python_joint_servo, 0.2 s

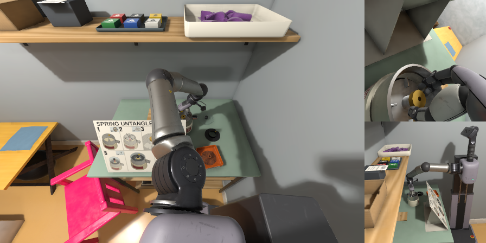R joints 125 63 -82 83 -97 87 24, 86 -575 117, 0 0 -100, 97 23 0, 28, tips 11 19 104, 20 59 105, 5 59 105, -8 34 51. Torso joints 826. Base. Head -86 52. Camera 54 -79 692, 5 -62 -79, -100 -7 0
arm.servo_j([2.190, 1.095, -1.439, 1.452, -1.693, 1.524, 0.420])
arm.gripper.move(0.028)
arm.move_thumb(0.011, 0.019, 0.104)
arm.move_index(0.020, 0.059, 0.105)
arm.move_middle(0.005, 0.059, 0.105)
arm.move_ring(-0.008, 0.034, 0.051)
torso.move(0.826)
base.move(0.000, 0.000, 0.000)
head.move(-1.497, 0.900)

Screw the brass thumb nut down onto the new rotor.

arm.servo_j([2.117, 1.161, -1.320, 1.165, -2.059, 1.644, 0.132])
arm.gripper.move(0.029)
arm.move_index(0.020, 0.060, 0.105)
arm.move_middle(0.005, 0.060, 0.105)
arm.move_ring(-0.008, 0.034, 0.050)
